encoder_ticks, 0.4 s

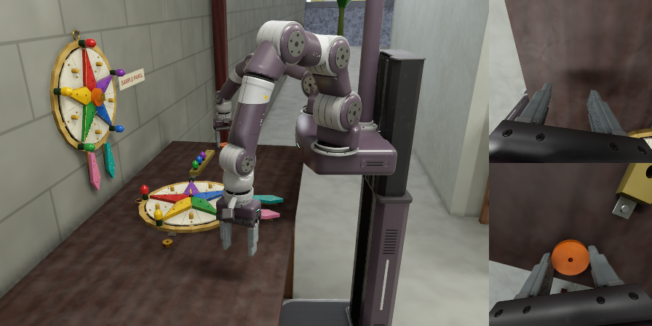R joints 43 69 16 50 1 45 25, 447 -548 14, 1 0 -100, 93 37 1, 56. L joints 43 22 41 95 0 22 -155, 317 430 94, 0 0 -100, 93 -36 0, 58. Torso joints 784. Base. Camera 254 1251 642, 5 -93 -37, -100 -5 -2
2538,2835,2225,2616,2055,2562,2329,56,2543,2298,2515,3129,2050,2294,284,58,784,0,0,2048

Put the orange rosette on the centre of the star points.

2538,2816,2227,2628,2054,2568,2330,49,2543,2298,2515,3129,2051,2294,283,58,785,0,0,2048
